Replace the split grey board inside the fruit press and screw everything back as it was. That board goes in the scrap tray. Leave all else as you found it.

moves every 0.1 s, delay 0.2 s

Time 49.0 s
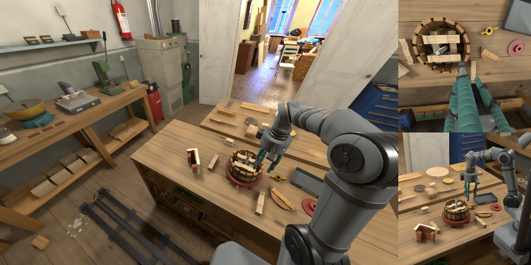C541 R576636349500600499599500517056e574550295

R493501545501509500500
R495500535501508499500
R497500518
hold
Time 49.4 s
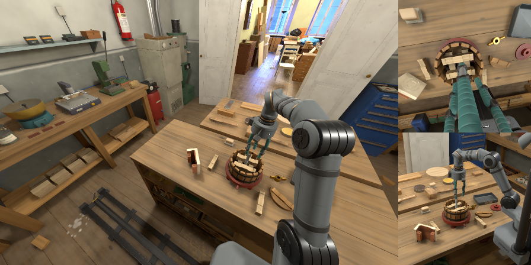C541 R574636367500600499600501506056e572557309

hold
hold
R500500501
R500504501
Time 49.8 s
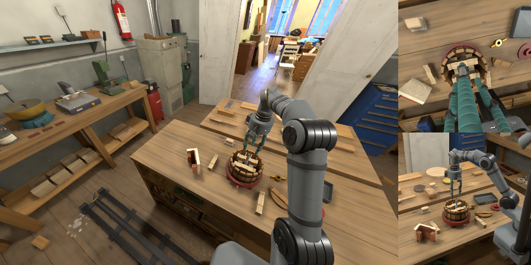C541 R573636372500600500600500502056e570559313

R500516500
R500528500
R499538500
R499541500501501501500
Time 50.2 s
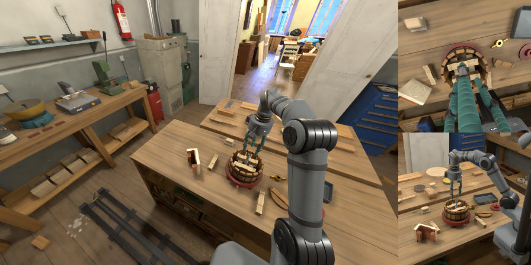C541 R573641372501600500600499502056e571560314

R499534501
R501526501
R501521501
R500518501
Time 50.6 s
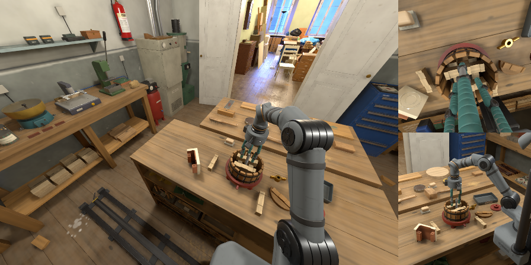C541 R573655372500600500600500501056e572562316

R500510501
hold
hold
R500499500500500500460
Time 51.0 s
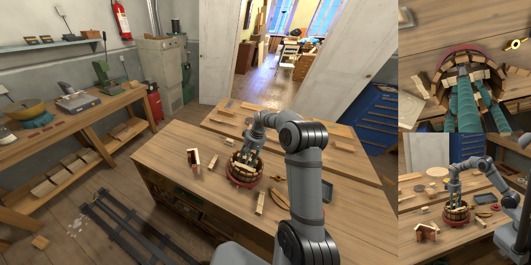C541 R573662373500600501600500501056e572565318

R500500500500500500460
R500500500500500500460
R500500500500500500460
R500500500500500500460
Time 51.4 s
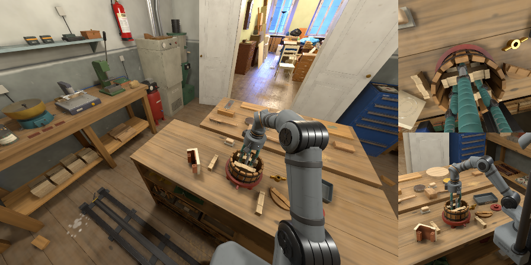C541 R573662373500600501600500501052e572565318

R500500501500500500490
R500500500500500500490
R500500500500500500490
hold
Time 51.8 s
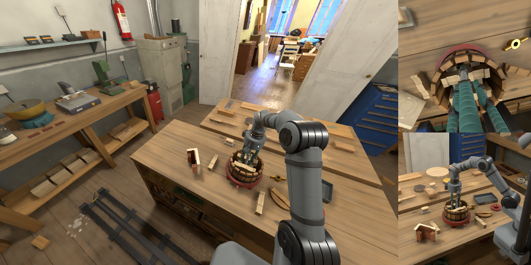C541 R573662372500600500600500501039e572565318

hold
hold
hold
R500484500
R500467500
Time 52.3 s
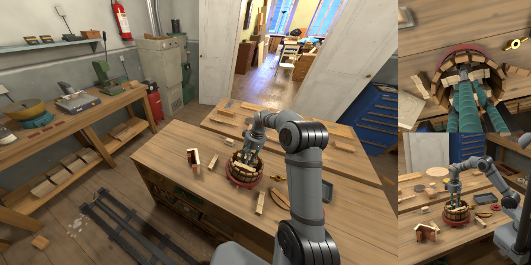C541 R573662372500600500600500501038e572565318

R500453499
R501448499
R510450500
R520458501
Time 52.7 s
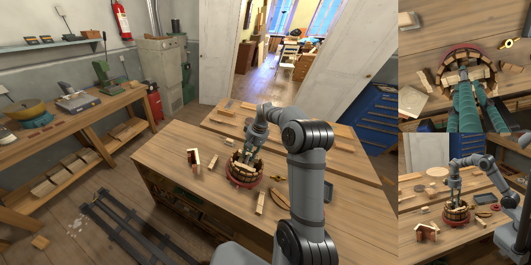C541 R573647372499600501600501501038e571560314

R537476501
R550492502
R557500502
R557503502500500499500
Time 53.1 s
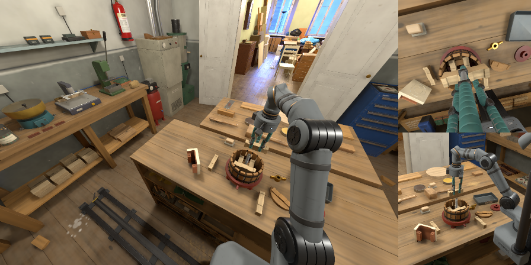C541 R584633373499600500600501502038e578561314

R555508502
R550516502
R538532502
R524545501
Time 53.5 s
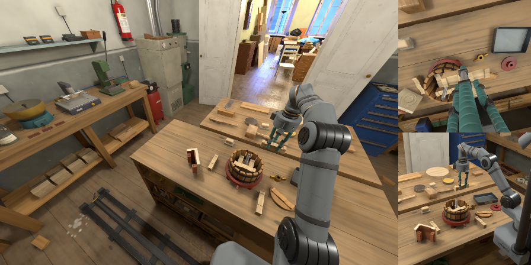C541 R608635373500600500600500502038e590568318

R510552501
R502554502
R499556501
R499555501
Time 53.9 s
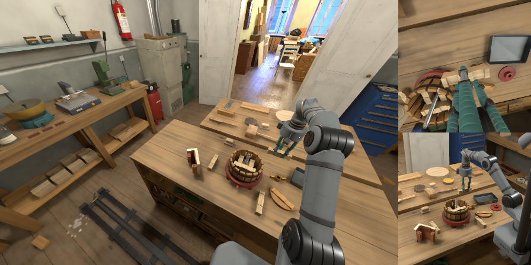C541 R617652373500600500600500502038e595572319

R498551501
R498544501
R498532501
R499520500
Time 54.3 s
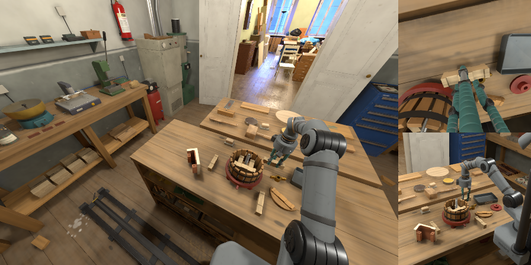C541 R617677373500600500600500502038e597580324

R499508500
R499502500
hold
hold
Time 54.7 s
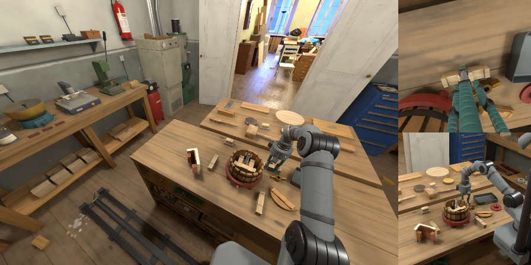C541 R617685374500600501600500501038e598582325

R500501500500500500518
hold
hold
hold
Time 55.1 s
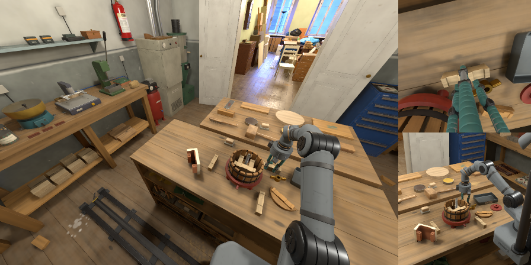C541 R617685374500600501600500502045e598582325

hold
hold
R500492500
R500478500500501500500
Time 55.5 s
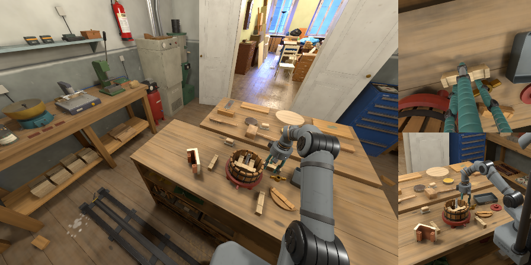C541 R617685374500600501600500502056e598582325

R500464500500505500500
R500454499500511500500
R499449499500516500500
R500447499499517500500
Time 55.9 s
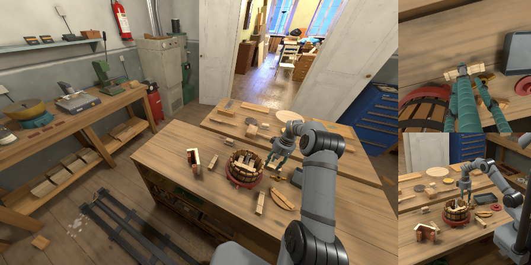C541 R617671374500600501600500494056e596576322

R498447499499517501500
R496448499499518501500
R487454496499518500500
R473462493499518500500
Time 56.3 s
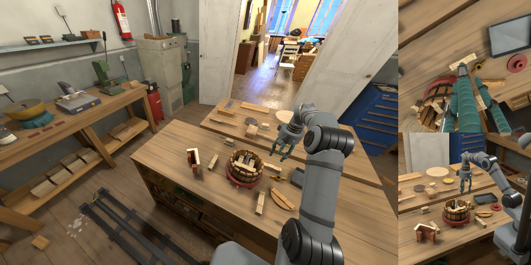C541 R616651373500600501596501472056e594571319

R460473490500517500500e478479485
R453487487500517500500
R451496486499517500500
R449499487499517501500
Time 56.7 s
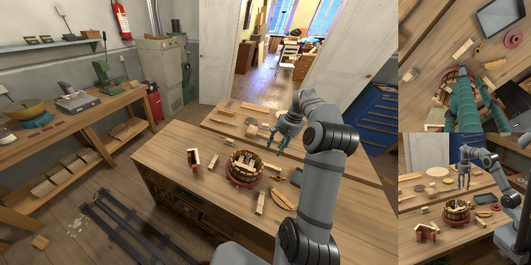C541 R601636370500600501584500445056e584561312

R448500487499517501500
R449501487499518501500
R452500488500518501500
R459500490500517501500
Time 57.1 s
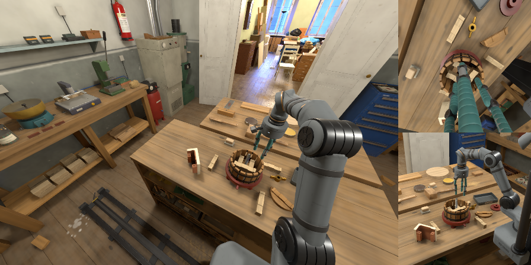C541 R579636364500600501567500425056e572554306

R472500492499513501500
R488500496499507500500
hold
hold
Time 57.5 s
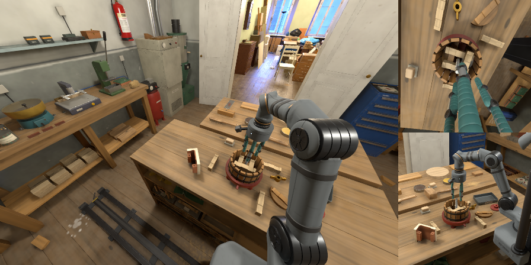C541 R567636361500600500552500415056e567552303

hold
hold
R500513501
R501527502
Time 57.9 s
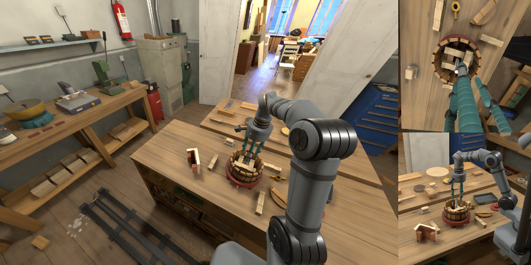C541 R567636361500600500551500414056e566552303

R501538502
R500541502
R500535500
R500527499
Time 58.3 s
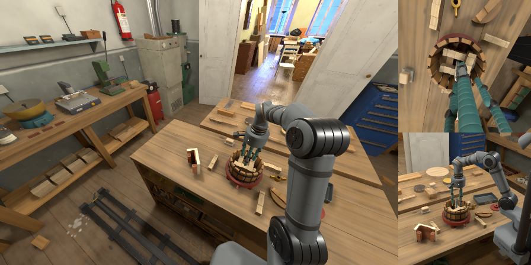C541 R567651362500600500551500414056e566555307

R500522499
R499519500
R500511500
R500503500
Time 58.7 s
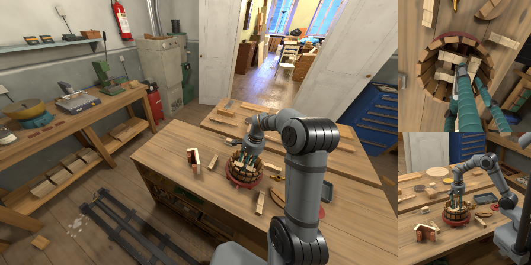C541 R567660361500600500551500414056e566556310

hold
R500500500500500500460
R500500500500500500460
R500500500500500500460
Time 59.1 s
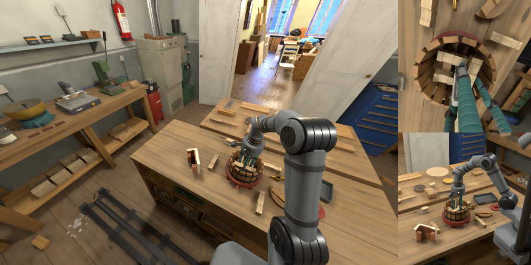C541 R567662361500600500551500414055e566557311

R500500500500500500460
R500500500500500500460
R500500501500500500490
R500500501501500500490
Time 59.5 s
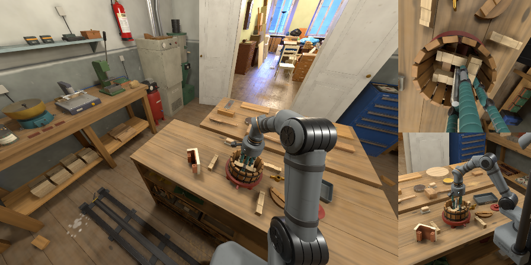C541 R567662361500600500551500414039e567557311

R500500500501500500490
hold
hold
hold
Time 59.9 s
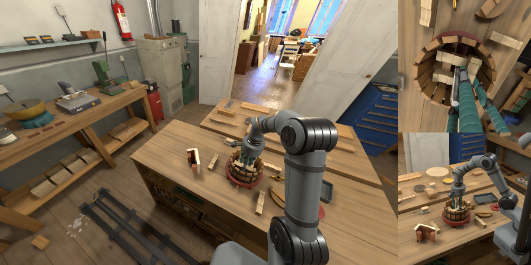C541 R567662361500600501551500414038e566557311

hold
R500485501
R500468501
R500455499
R499450497499499500500
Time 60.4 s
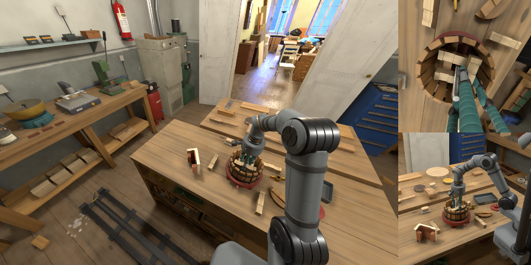C541 R566656361500600501551501414038e566555308

R495450493499496500500
R488457487499493500500
R476474475499491500500
R466491465499490500500
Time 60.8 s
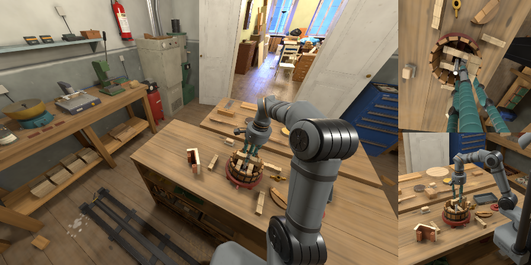C541 R565637360500600501554501416038e566552302

R462500460499490500500
R462503460499490500500
R465511462499490500500
R468521466499490500500
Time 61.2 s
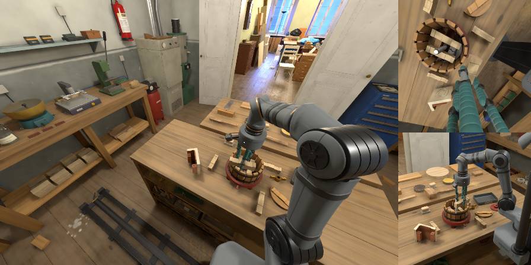C541 R549633343500600501567501426038e561546286

R476534475499490500500
R486545486499490501500
R494552495499490501500
R499554499500490501500
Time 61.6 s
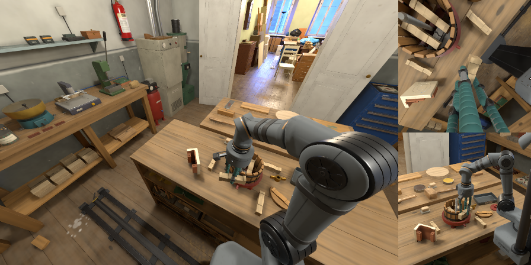C541 R539647332501600500578500437038e557546284

R500553501501490501500
R501552501501491501500
R501548501501494500500
R501542501501497500500
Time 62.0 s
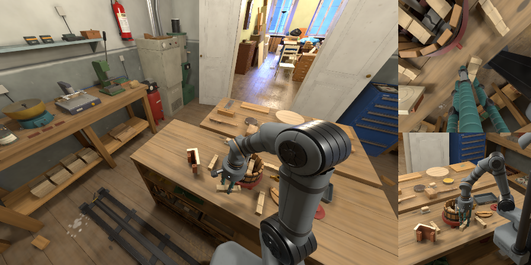C541 R538670332500600500586500449038e551550298

R500530501
R500520501
R500509501
hold
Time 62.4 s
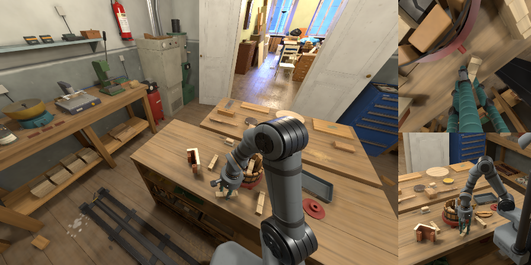C541 R538684332500600501587500451038e547556309

hold
R500502501500500500518
hold
hold
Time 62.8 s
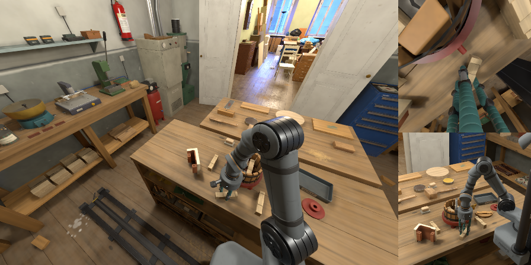C541 R538685332500600500587500451040e547557309

hold
hold
hold
R500491500
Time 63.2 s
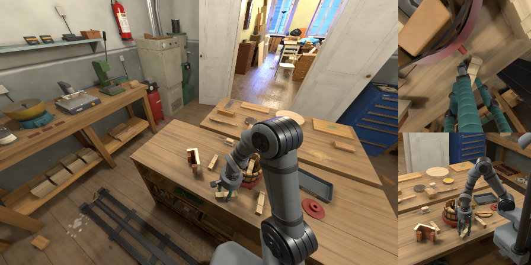C541 R538685332500600501587500451056e547557310

R500476500
R500461499
R501451499
R501445499
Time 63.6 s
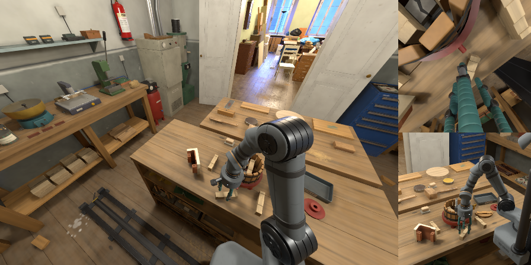C541 R538676332500600501587501451056e550552301

R500444500
R502444502e517492471
R505446507
R513455518
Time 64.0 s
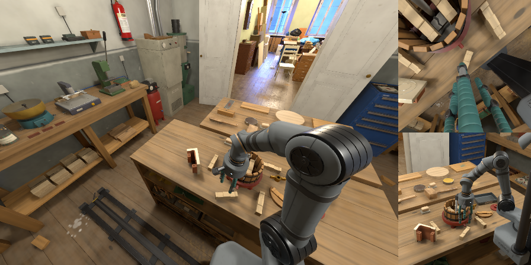C541 R539652332500600501587501451056e557546285

R521467531
R527481541
R531492547
R533498549
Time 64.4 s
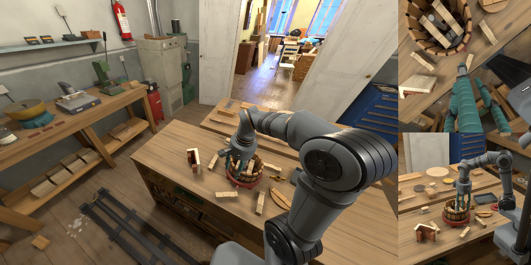C541 R546637344500600501588501452056e561547288

R533500548
R530501545
R526501538
R518501527
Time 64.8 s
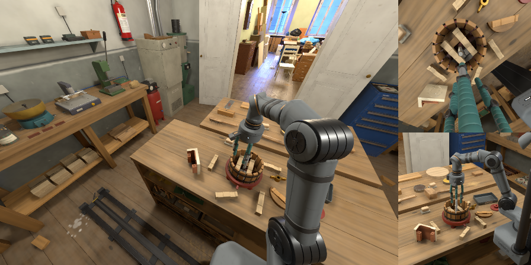C541 R558636361499600500587500451056e563551301

R508500513
hold
hold
hold
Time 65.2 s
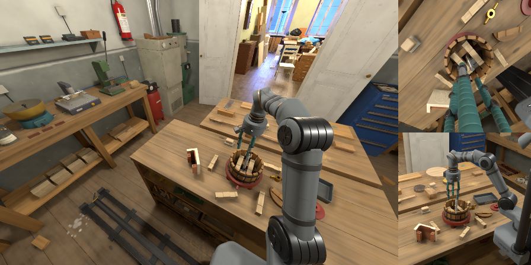C541 R564636370500600500587500452056e565557311

R501512500
R501525500
R501536500
R500542500
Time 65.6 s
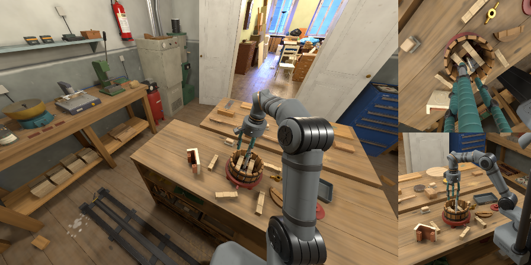C541 R565642370500600500587500451056e565557312

R501542499
R501538499
R500531500
R499524501
